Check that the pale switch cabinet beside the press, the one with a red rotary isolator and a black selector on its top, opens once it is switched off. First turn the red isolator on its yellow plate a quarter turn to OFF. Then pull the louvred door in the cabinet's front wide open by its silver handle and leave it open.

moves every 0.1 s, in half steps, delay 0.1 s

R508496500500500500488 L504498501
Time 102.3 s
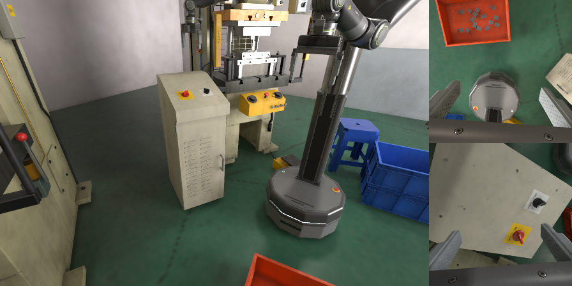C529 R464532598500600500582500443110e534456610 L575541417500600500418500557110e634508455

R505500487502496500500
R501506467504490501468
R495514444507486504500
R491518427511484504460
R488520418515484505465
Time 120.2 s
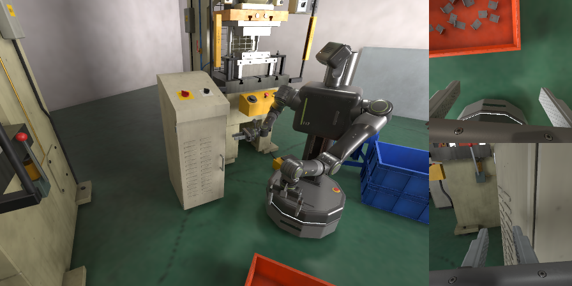C529 R530665556404509473473499596033e619639631 L575682417500600500418500557110e634646455

R502536500e496540501 L502536500e498538500
R502538500e498542500 L500538500e500540500
R502540500e498542500 L500540500e500540500
R502542500e498542500 L502542500e500540500
R502540500e498542500 L502538500e500540500
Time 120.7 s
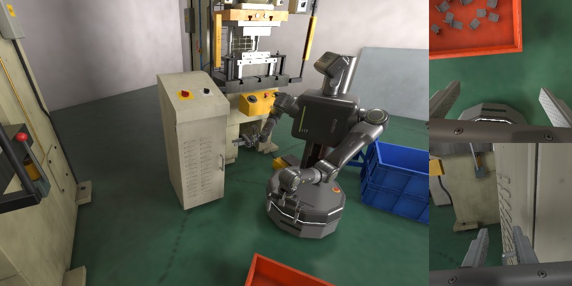C529 R530676556404509473473499596033e619651631 L575693417500600500418500557110e634657455

R502540500e498542500 L502540500e500542500
R502538500e496542501 L502538500e500540500
R502540500e496542501 L502540500e500540500
R502540500e498542500 L502540500e500540500
R500540500e498542500 L502540500e500540500
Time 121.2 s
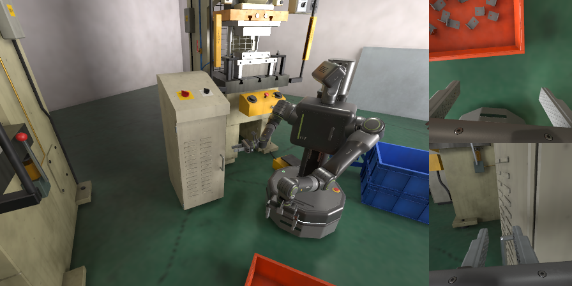C529 R530688556404509473473499596033e619662632 L575705417500600500418500557110e634669455

R500540500e498542500 L500540500e500540500
R502538500e498542500 L500540500e500540500
R502540500e500542500 L502540500e500540500
R502538500e498540500 L502536500e500540500
R502538500e498542500 L502538500e500540500
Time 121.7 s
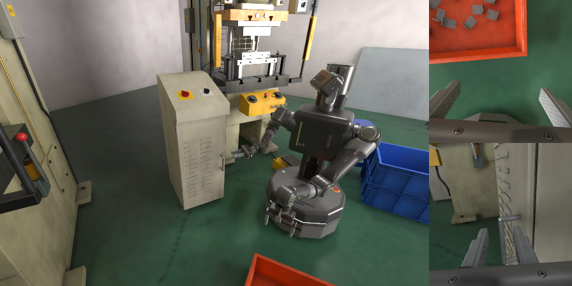C529 R530699556404509474473499596033e619673631 L575716417500600500418500557110e634680455

R502538500e498542500 L500540500e500540500
R502540500e498542500 L500540500e500540500
R500538500e496542501 L502538500e500540500
R500534500e493538503 L502534500e500540500
R502526500e491534506 L502528500e498536498
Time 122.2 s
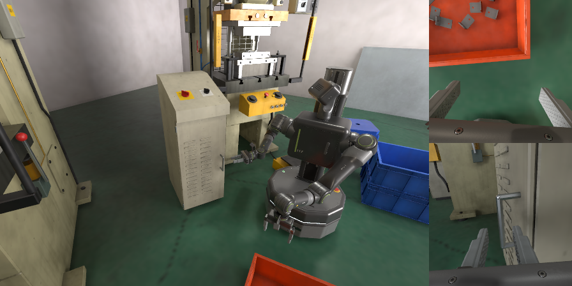C529 R530710556404509473473499596033e619685632 L575727417500600500418500557110e634691455

R502520502e495524505 L500518500e498526498
R502512500e498514502 L500510500e498514498
hold
hold
L502500500
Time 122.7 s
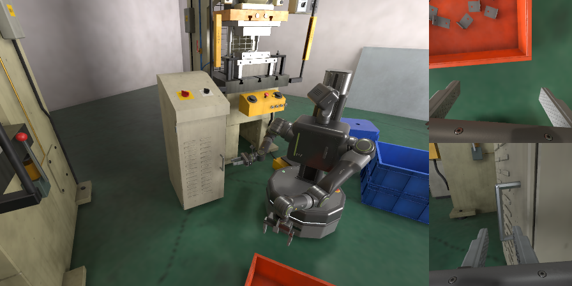C529 R530714556404509473473499596033e617690633 L575731417500600500418500557110e634697455

hold
hold
R482498496502500492500
R465498493503500484500
R455500489506500483500
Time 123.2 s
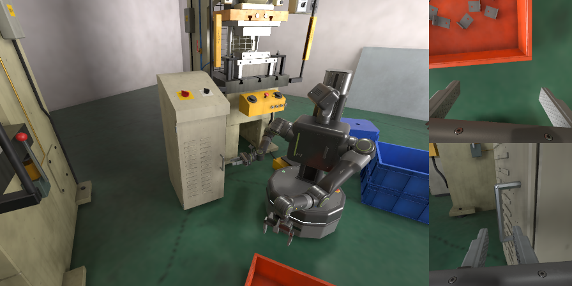C529 R527714556404513473473500596033e614690633 L575731417500600500418500557110e634697455

R450500486504502482500
R448502485503502486500
R449504487502500490500
R457506489
R467504491500502500467
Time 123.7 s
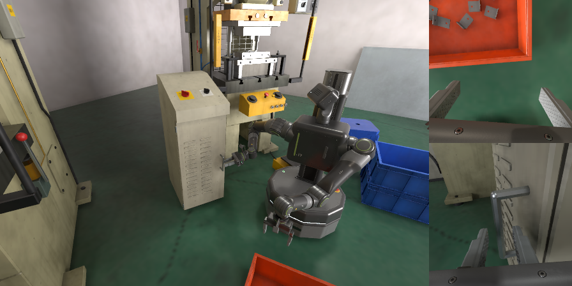C529 R514715552407526474473500596033e582681635 L575731417500600500418500557110e634697455

R478502496500502500500
R488502498
R494500499
hold
hold
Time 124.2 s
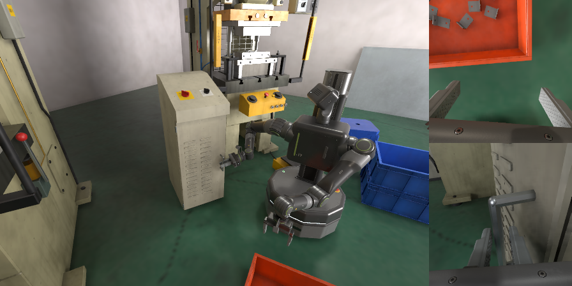C529 R509716551407526475474500597016e576681633 L575731417500600500418500557110e634697455

hold
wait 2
R503498496500504500500 L502498500
R504498493500508500500
R508498483500512500500
R510498471500518498500
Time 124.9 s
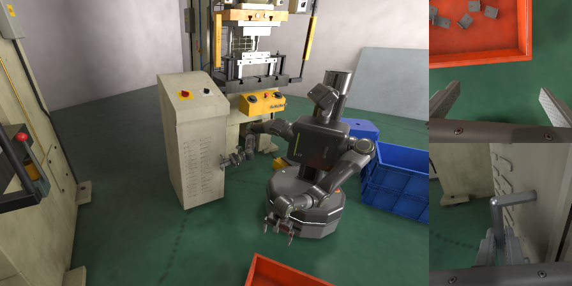C529 R509716551406526478477500597012e577685632 L575731417500600500418500557110e634697455

R512500460499524494500 L500500500
R512500451500528488500 L500498500
R511502445500528482500
R509502438499526477500
R508502434497526473500 L502500500
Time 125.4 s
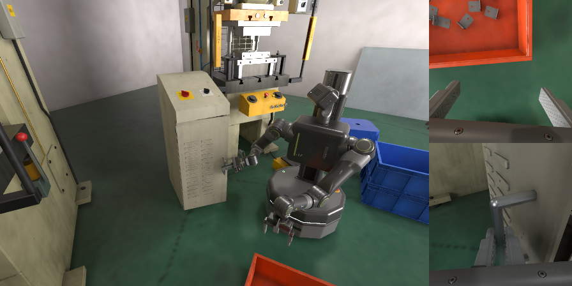C529 R511716541405532497497500600012e587717606 L575731417500600500418500557110e634697455

R504502431495526473500
R499502426495528474500 L502498500
R495502423495530476500
R488500420495532485500
R482500419499532496500
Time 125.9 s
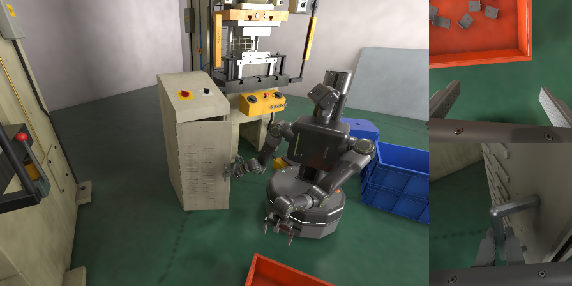C529 R513717521419554522526500597012e581731562 L575731417500600500418500557110e634697455

R476498419503532507500
R472496427507530514500
R471496435512528521500
R468494438516526524500
R460494435514522519500
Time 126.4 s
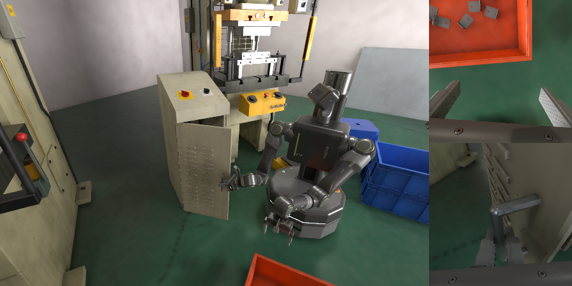C529 R506717500426548547553500585012e577727530 L575731417500600500418500557110e634697455

R455496429511516515500
R447496430508512510500
R443498431503510505500
R438498436500508500500
R436498442500508500500
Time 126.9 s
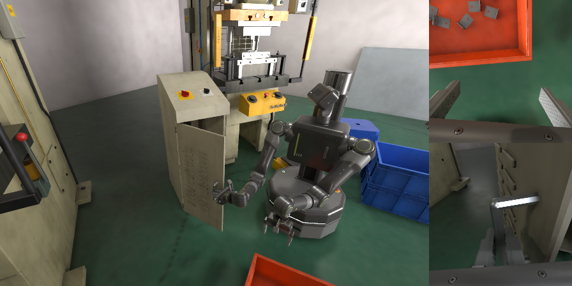C529 R493716481430534563567500574012e565712509 L575731417500600500418500557110e634698455

R439498449
R443498458498496500500
R456498468498492498500
R468498479498490498500
R482498488
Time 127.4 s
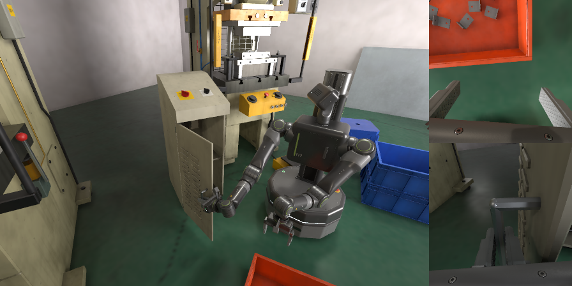C529 R477716468432534565569500572012e554690494 L575731417500600500418500557110e634698455

R495498495500496500500
hold
hold
R502498500500498500512
R502496500500500500500
hold
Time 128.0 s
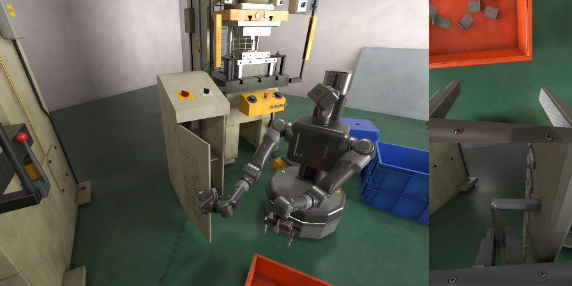C529 R474716467430534563567500574012e553686492 L575731417500600500418500557110e634698455

R507492497
R514484491
R519476486
R526470481
R531466478
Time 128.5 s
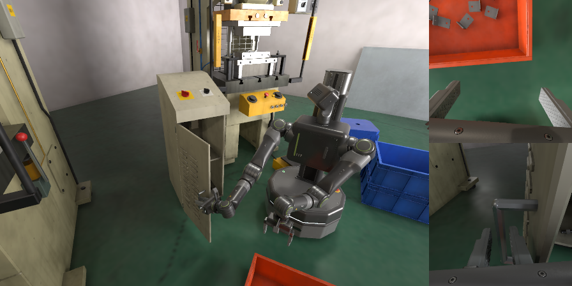C529 R477714464430535563567500574024e554686491 L575731417500600500418500557110e634698455

R532466476
R530466476
R527472477500496502500
R525480477498490502500
R525492479496484501500
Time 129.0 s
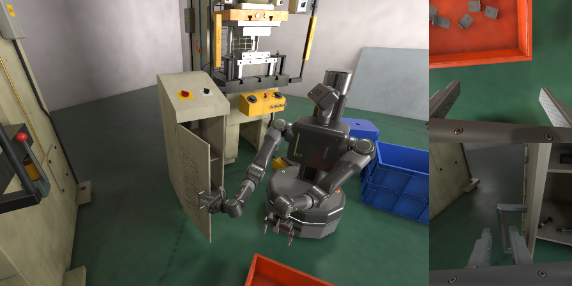C529 R484706457429534562566501575024e558684487 L575731417500600500418500557110e634697455

R528498481496480501500
R539508492498476502500
R544512505498476502500
R548520526498478498500
R546524544498480498500
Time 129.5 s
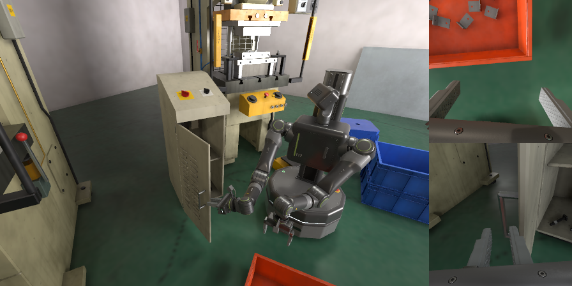C529 R492706453420536548552503585024e567700494 L575731417500600500418500557110e634698455

R536526561498480498500
R523524568500480498500
R496518567504480501500
R474512556505480503500
R462506543505484505500
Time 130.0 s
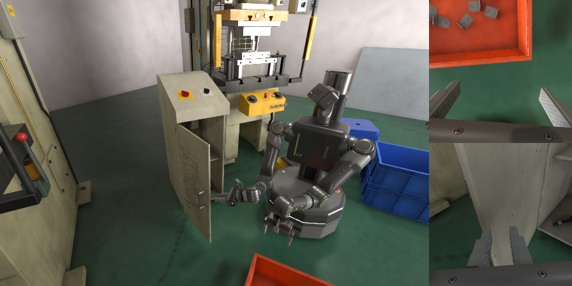C529 R500713469412538529532502595024e579720513 L575731417500600500418500557110e634697455

R463502531505486505500
R471500512
R477500493
R477496481500502502500
R472496478500504502500
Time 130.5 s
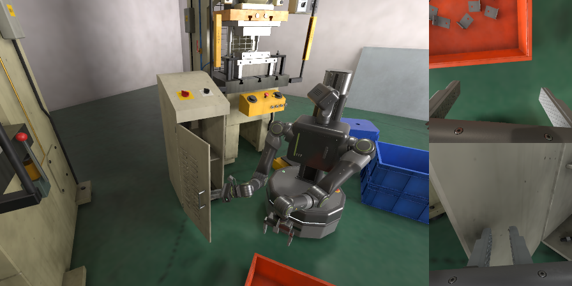C529 R491715475409535521522500597024e574723523 L575731417500600500418500557110e634697455

R465498472500506500500
R458498467500506500500
R454496468500506500500
R453496470500506500500
R451496471500506500500
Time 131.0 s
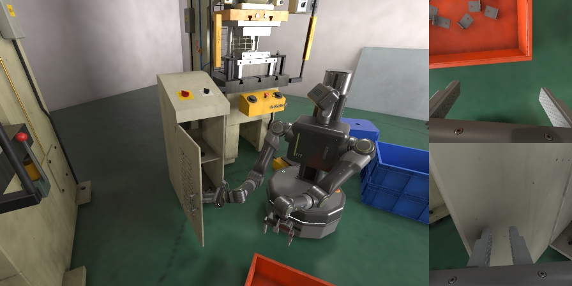C529 R480715467410534526528500596024e564715515 L575731417500600500418500557110e634697455

R452498474500506500500
R457496481500506500500
R466496485498504500500
R476496489498502500500
R483498494500502500500
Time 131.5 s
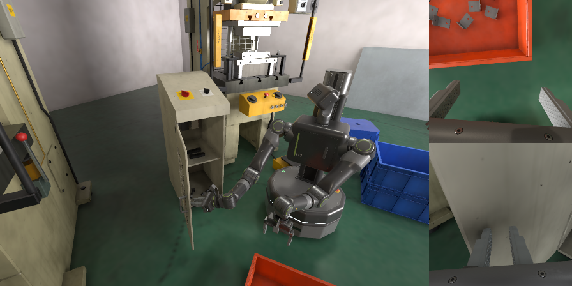C529 R468715461411534531533500594024e555703505 L575731417500600500418500557110e634698455

R492498498
hold
R502496498
hold
R505496497500500500540
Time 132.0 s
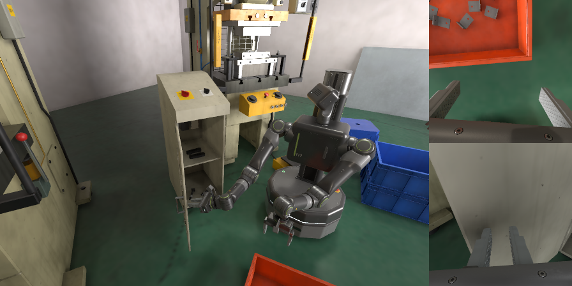C529 R465715460412534532534500594024e553700504 L575731417500600500418500557110e634698455

R520498484498498500540
R537498469498498498540
R549498459496498497540
R554498454496496497540
R551498460498496498540
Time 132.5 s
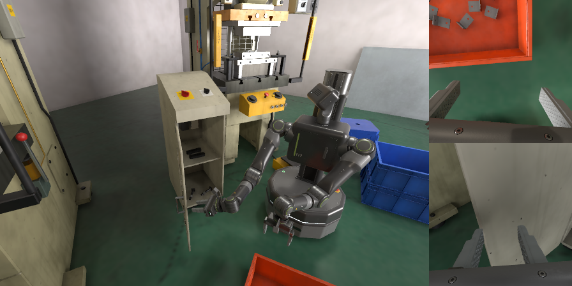C529 R474715452412537530533501595054e557700500 L575731417500600500418500557110e634698455

R544496466498498498540
R534496472498498498535
R526496481
R514496491
hold
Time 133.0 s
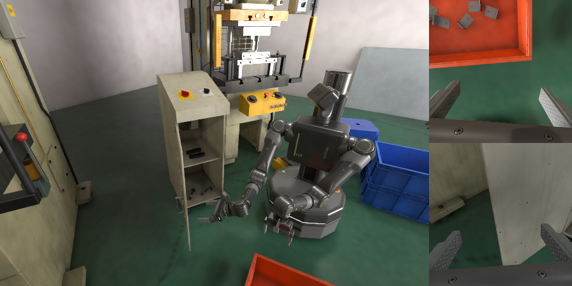C529 R483715444412539528531501595110e564699495 L575731417500600500418500557110e634697455

R502498500498500500500
hold
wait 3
R500496502
hold
hold
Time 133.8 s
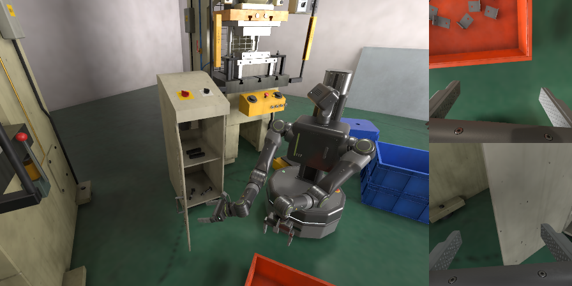C529 R483715444412539527531502595110e564699495 L575731417500600500418500557110e634697455

hold
hold
hold
hold
hold
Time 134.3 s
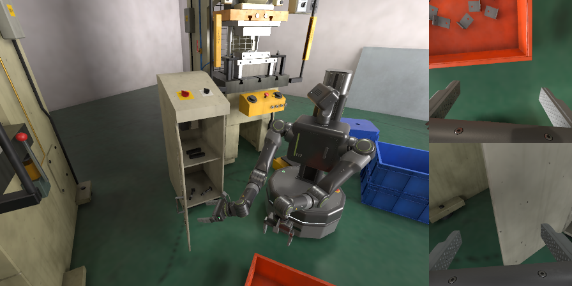C529 R483715444412539527531502595110e564699495 L575731417500600500418500557110e634698455

hold
hold
hold
hold
hold
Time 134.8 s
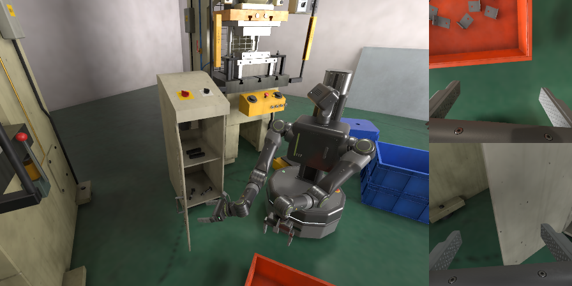C529 R483715444412539527531502595110e564699495 L575731417500600500418500557110e634698455

done
